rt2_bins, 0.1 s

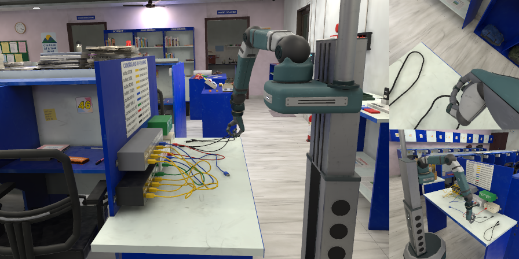R 274 -558 70, 64 -12 -76, -77 -11 -63, 0, tips 18 39 107, 20 52 108, 6 45 63. Base. Camera 293 1182 546, 10 -97 -24, -100 -9 -3

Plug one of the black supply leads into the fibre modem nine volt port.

0 122 128 120 128 128 125 255 128 128 128 128 128 128 128 128 128 128 128 128
